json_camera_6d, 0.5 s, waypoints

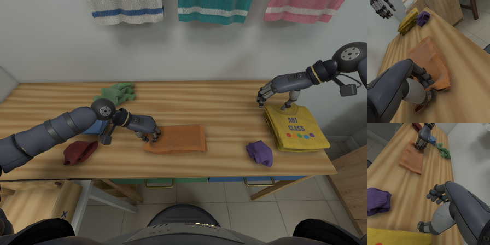R 324 -62 551, 0 58 81, -97 -20 14, 60, tips 15 9 124, 21 84 125, 4 84 125, -13 84 122, -28 87 109. L -138 71 634, 9 58 81, -99 11 4, 10, tips 15 -32 125, 21 -57 126, 4 -57 125, -13 -53 122, -27 -54 110. Base. Head 0 54. Camera 1355, 0 -58 -81
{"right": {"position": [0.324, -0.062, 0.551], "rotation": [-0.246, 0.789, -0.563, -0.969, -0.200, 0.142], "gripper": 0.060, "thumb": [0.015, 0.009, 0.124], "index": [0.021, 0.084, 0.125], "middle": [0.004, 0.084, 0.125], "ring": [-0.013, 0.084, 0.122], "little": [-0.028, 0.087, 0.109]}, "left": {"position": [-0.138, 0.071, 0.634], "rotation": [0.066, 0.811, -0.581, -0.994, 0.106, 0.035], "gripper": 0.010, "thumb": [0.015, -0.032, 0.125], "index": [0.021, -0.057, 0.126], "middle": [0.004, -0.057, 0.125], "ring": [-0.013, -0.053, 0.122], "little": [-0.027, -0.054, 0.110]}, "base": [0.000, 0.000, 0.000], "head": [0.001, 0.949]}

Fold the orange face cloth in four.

{"right": {"position": [0.324, -0.062, 0.552], "rotation": [-0.246, 0.789, -0.564, -0.969, -0.200, 0.143], "gripper": 0.060, "thumb": [0.015, 0.009, 0.124], "index": [0.021, 0.084, 0.125], "middle": [0.004, 0.084, 0.125], "ring": [-0.013, 0.085, 0.122], "little": [-0.028, 0.086, 0.109]}, "left": {"position": [-0.137, 0.073, 0.637], "rotation": [0.066, 0.810, -0.583, -0.994, 0.103, 0.031], "gripper": 0.000, "thumb": [0.015, -0.034, 0.125], "index": [0.021, -0.052, 0.125], "middle": [0.004, -0.049, 0.125], "ring": [-0.012, -0.047, 0.122], "little": [-0.028, -0.050, 0.110]}, "base": [0.000, 0.000, 0.000], "head": [0.002, 0.948]}
